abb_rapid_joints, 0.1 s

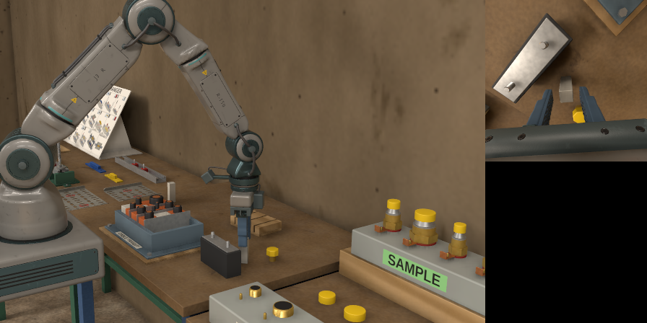R joints 23 37 6 113 -8 30 32, 505 -147 62, 1 -1 -100, 68 74 0, 38. Torso joints 574. Base. Camera -293 -1347 629, 53 81 -26, 84 -55 1
MoveAbsJ [23.1,36.7,6.2,113.0,-8.3,30.1,31.8], vmax, fine, tool0;
g_MoveTo 38.4;
Set_torso [574.4];
Set_base [0.0,0.0,0.0];

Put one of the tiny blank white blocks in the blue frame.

g_MoveTo 0.4;
